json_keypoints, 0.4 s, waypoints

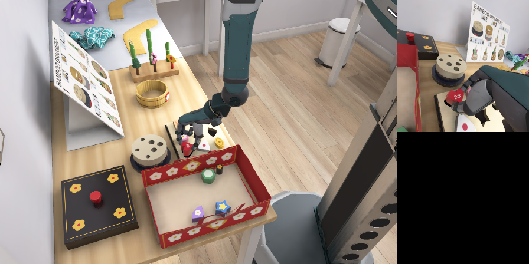R 551 10 53, 14 29 -95, 91 -42 0, 19, tips 15 22 125, 15 69 126, 7 44 67. Base. Camera 479 674 780, 4 -70 -71, -100 -6 0
{"arm": {"points": [534.3, -24.0, 166.8, 533.2, 18.7, 53.0, 568.7, 2.1, 53.2], "thumb": [14.6, 22.1, 124.6], "index": [14.8, 69.0, 126.0], "middle": [6.8, 43.6, 66.9]}, "base": [0.0, 0.0, 0.000]}

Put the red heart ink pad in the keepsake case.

{"arm": {"points": [533.6, -23.9, 157.9, 539.1, 15.7, 44.0, 561.3, 5.2, 44.2], "thumb": [15.4, 27.7, 124.3], "index": [15.6, 62.8, 124.9], "middle": [6.8, 43.7, 67.2]}, "base": [0.2, 0.0, 0.000]}
